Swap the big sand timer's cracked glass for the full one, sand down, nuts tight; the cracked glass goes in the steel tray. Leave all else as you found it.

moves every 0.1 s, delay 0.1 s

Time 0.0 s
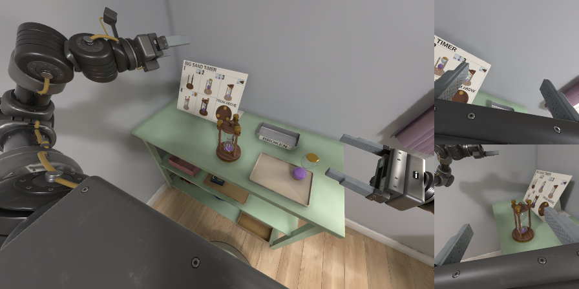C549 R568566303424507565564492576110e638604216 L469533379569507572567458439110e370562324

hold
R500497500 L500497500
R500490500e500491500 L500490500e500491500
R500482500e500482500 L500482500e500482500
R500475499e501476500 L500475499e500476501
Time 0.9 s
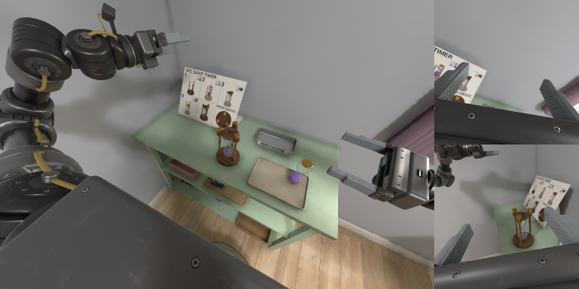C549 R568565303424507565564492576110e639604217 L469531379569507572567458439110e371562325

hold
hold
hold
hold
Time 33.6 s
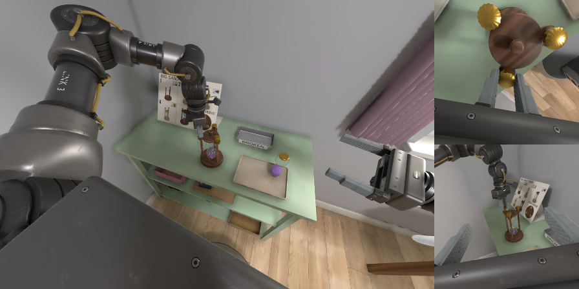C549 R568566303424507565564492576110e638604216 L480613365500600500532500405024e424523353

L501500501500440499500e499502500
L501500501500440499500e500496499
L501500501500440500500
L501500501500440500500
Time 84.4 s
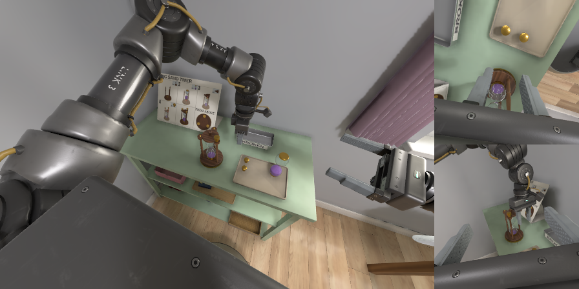C549 R568566303424507564564492576110e638604217 L522614360500600501469501405042e467515348

L458479498499549501500e457486501
L459485498500545501500e459490501
L462491498500540500500e463491499
L472495498499528500500e475492497
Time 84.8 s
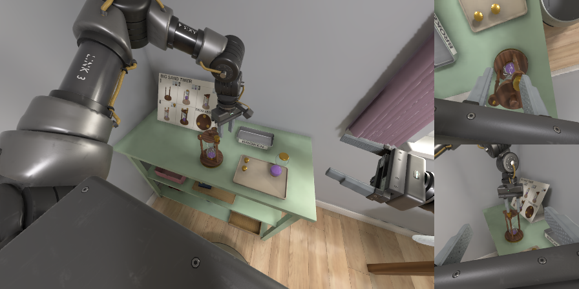C549 R568566303424507565564492576110e638604216 L505605359500600501416501445042e450509348

L487498499499514501500e489496498
L497499500500504501500
hold
L501500500
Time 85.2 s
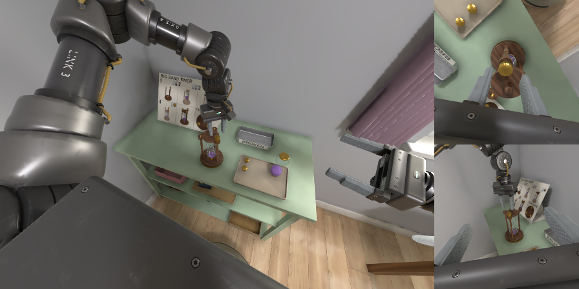C549 R568566303424507565564492576110e638604217 L498604358500600500405500469042e443507348

L500501500500500500500
L499508500500505500500
L500515501500509500500
L501518501500512500500
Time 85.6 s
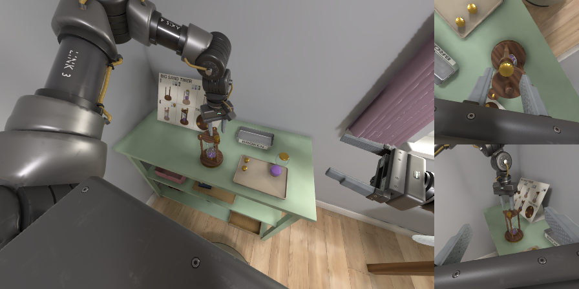C549 R568566303424507565564492576110e638604217 L498605358500600500404500471042e444507348

L501516501500513500500
L500512500500513500500
L499510499500513500500
L500507499500513500500
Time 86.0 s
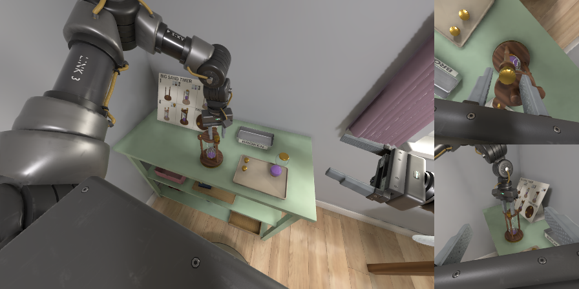C549 R568566303424507565564492576110e638604216 L498612359500600500401500488042e445511350

L500505500500512500500
L500502501500507500500
L500501500
hold
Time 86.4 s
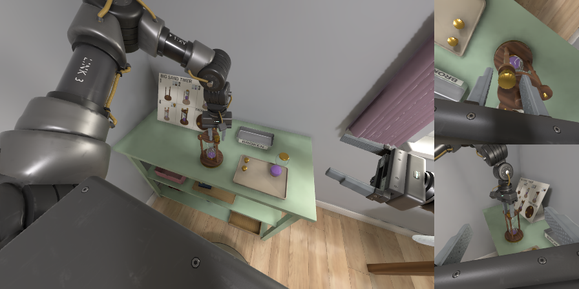C549 R568566303424507565564492576110e638604216 L498614359500600500400500504042e446512350

L500500499500500500460
L500500500500500500460
L500500500500500500460
L500500500500500500471
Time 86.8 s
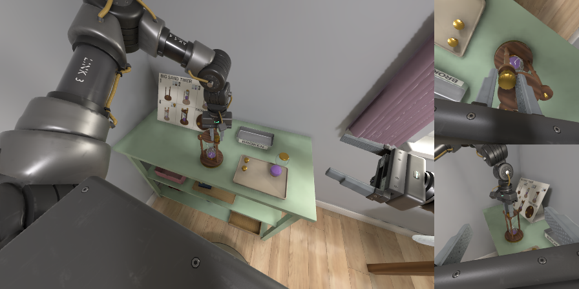C549 R568566303424507565564492576110e638604216 L498614359500600500400500504025e446512350

hold
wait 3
L500499500500477500500
L500499500500454500500
L500499500500441500500e496506503
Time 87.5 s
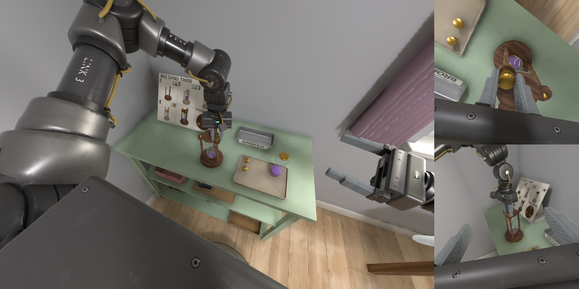C549 R568566303424507565564492576110e638604216 L498614359500600500400500494024e446512350

L500499500500441500500
L500499500500441500500
L500499500500441500500
L500499500500441500500e497506502
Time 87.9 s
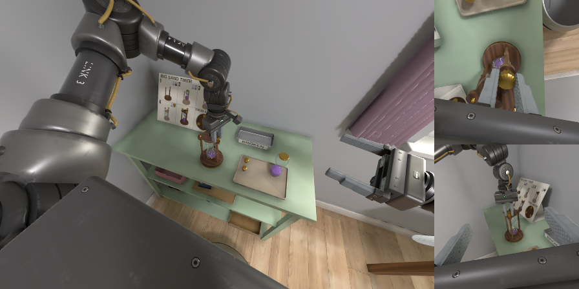C549 R568566303424507565564492576110e638604216 L498614359500600500438500422024e444516352

L500499500500441500500
L500499500500441500500
L500499500500441500500
L500499500500441500500e499505502
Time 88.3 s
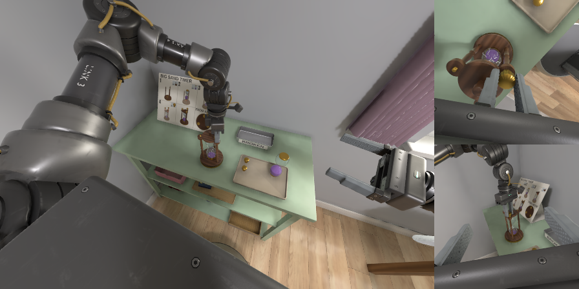C549 R568566303424507565564492576110e638604217 L498614359500600500516500401024e443519353

L500499500500440500500
L500499500500440500500
L500499500500440500500
L500499500500441500500e498506502
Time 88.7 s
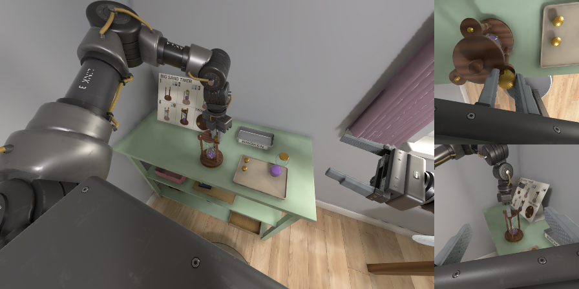C549 R568566303424507565564492576110e638604216 L498614359500600500584500446024e442522354

L500499500500441500500e501501500
L500499500500441500500e502495498
L500499500500441500500
L500499500500441500500e500502501
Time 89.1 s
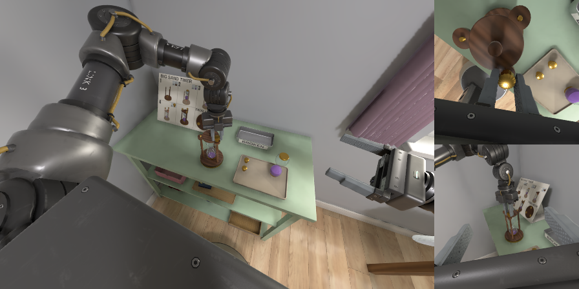C549 R568566303424507565564492576110e638604217 L499614359500600500597500525024e442523354

L500499500500441500500e500502501
L500499499500441500500e502496499
L500499499500440500500
L500499500500440500500e499501500
